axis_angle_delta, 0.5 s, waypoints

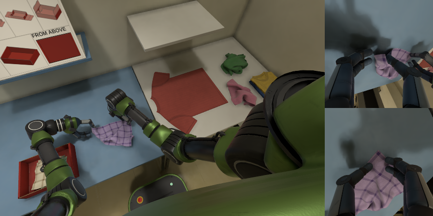R 542 9 22, -20 -16 -97, -76 -60 26, 27, tips 0 -22 145, 12 22 147, -12 22 146. L 554 205 36, -8 -46 -88, 30 -86 42, 28, tips 0 23 146, 12 -22 147, -12 -22 147. Base. Camera 95 -26 842, 46 -21 -86, -41 -91 0

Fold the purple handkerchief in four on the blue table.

right position: 0.0 -0.1 -0.1; rotation: -0.70 0.61 -0.37 0.2; gripper: 3.0; thumb: 0.0 -0.4 0.1; index: 0.0 0.0 0.0; middle: 0.0 0.1 0.0
left position: 3.5 0.7 0.7; rotation: 0.58 -0.80 0.14 0.1; gripper: 2.8; thumb: 0.0 0.1 -0.1; index: 0.0 0.0 0.0; middle: 0.0 0.0 0.0
base: 0.0 0.0 0.0
